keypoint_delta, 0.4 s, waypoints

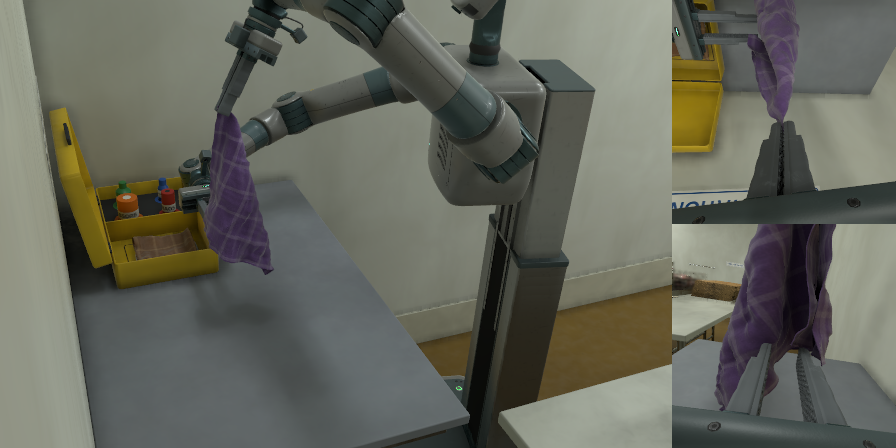R -221 840 1447, 40 3 -92, -92 0 -40, 30. L -204 540 1401, -41 87 -28, 56 0 -83, 2. Base. Camera 1045, 2 49 87, 100 -4 0

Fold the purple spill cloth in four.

R489503496499500499499500500 L500500500502500496497500503 B500500500
